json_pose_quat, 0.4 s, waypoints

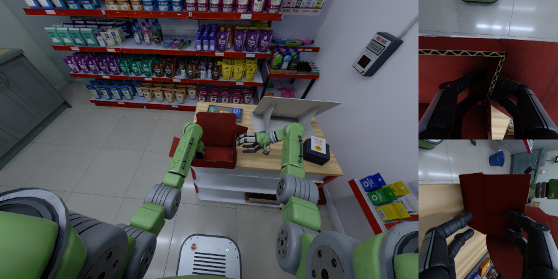R 593 -138 972, 6 82 -58, -2 58 82, 56, tips 18 -35 146, 18 36 147, -18 36 147, -18 -36 147. L 578 116 877, 15 0 -99, -2 100 0, 0, tips 17 2 142, 18 -12 142, -18 -7 140, -18 8 140. Base. Head 5 52. Camera 108 4 1623, 62 5 -78, 8 -100 0
{"right": {"position": [0.593, -0.138, 0.972], "rotation": [0.030, 0.007, 0.888, 0.459], "gripper": 0.056, "thumb": [0.018, -0.035, 0.146], "index": [0.018, 0.036, 0.147], "middle": [-0.018, 0.036, 0.147], "ring": [-0.018, -0.036, 0.147]}, "left": {"position": [0.578, 0.116, 0.877], "rotation": [0.076, -0.010, 0.997, -0.001], "gripper": 0.000, "thumb": [0.017, 0.002, 0.142], "index": [0.018, -0.012, 0.142], "middle": [-0.018, -0.007, 0.140], "ring": [-0.018, 0.008, 0.140]}, "base": [0.000, 0.000, 0.000], "head": [0.079, 0.901]}

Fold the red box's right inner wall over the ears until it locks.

{"right": {"position": [0.594, -0.138, 0.972], "thumb": [0.018, -0.036, 0.146], "index": [0.018, 0.037, 0.147], "ring": [-0.018, -0.036, 0.146]}, "left": {"position": [0.576, 0.116, 0.878], "rotation": [0.138, -0.006, 0.990, 0.002], "thumb": [0.018, -0.003, 0.140], "index": [0.018, -0.004, 0.140], "middle": [-0.018, -0.002, 0.138], "ring": [-0.018, 0.002, 0.139]}}
